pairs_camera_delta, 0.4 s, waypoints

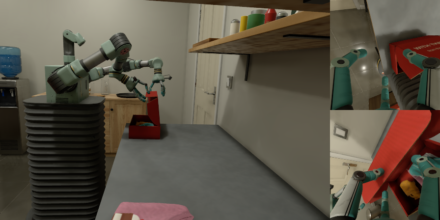R -114 -102 1436, 82 54 16, -56 81 13, 88, tips 0 -11 145, 63 37 147, -63 36 147. L -44 -120 1679, 5 100 -7, 42 -9 -90, 92, tips 0 54 147, 47 -27 147, -47 -27 147. Base. Camera 443, 4 -98 -20

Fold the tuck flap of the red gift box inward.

R: position x=+4 y=+15 z=+3 rotation rx=-0.2 ry=+0.7 rz=+0.5 grip=-1 thumb thumb_x=+0 thumb_y=+2 thumb_z=+0 index index_x=+0 index_y=+0 index_z=+0 middle middle_x=+0 middle_y=+0 middle_z=+0 | L: position x=+0 y=+0 z=+0 grip=+1 thumb thumb_x=+0 thumb_y=+1 thumb_z=+0 index index_x=+0 index_y=+0 index_z=+0 middle middle_x=+0 middle_y=+0 middle_z=+0 | base forward=+0 left=+0 turn_left=+0.0
